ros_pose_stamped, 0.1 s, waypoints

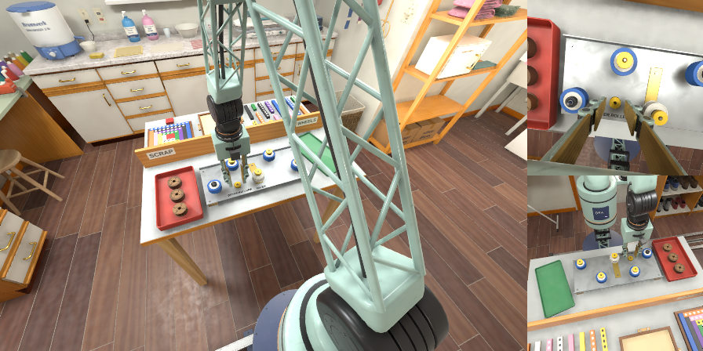R 603 109 46, 0 0 -100, 0 -100 0, 47. Camera 52 184 707, 61 -22 -76, -33 -94 0
pose: {position: {x: 0.6035, y: 0.1094, z: 0.0460}, orientation: {x: -1.000, y: 0.000, z: 0.000, w: 0.000}}
gripper: {position: 0.0470}

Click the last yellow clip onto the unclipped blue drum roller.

pose: {position: {x: 0.6040, y: 0.1096, z: 0.0247}, orientation: {x: -1.000, y: 0.000, z: 0.000, w: 0.000}}
